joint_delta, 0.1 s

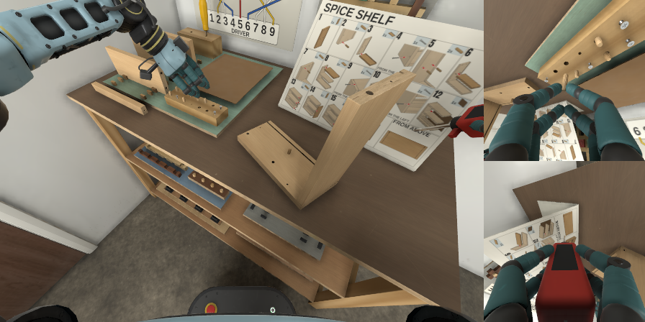R joints 146 108 -95 133 -87 100 66, 366 -400 216, 64 0 -77, -59 64 -49, 29, tips 19 -22 129, 19 24 130, -19 26 130, -19 -25 130. L joints 112 28 -114 58 -39 70 33, 627 117 110, 11 -53 -84, 98 22 -1, 4, tips 18 9 131, 19 -11 132, -19 -6 130, -19 7 130. Torso joints 522. Base. Head 0 52. Camera 132 1 414, 61 0 -79, 0 -100 0

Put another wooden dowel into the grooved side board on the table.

R504506507503505507498485t499536480i501448457m501446456r501553457 L508508499518497494507496t500496499i500508498m500504499r500497499 B476485497 E499500
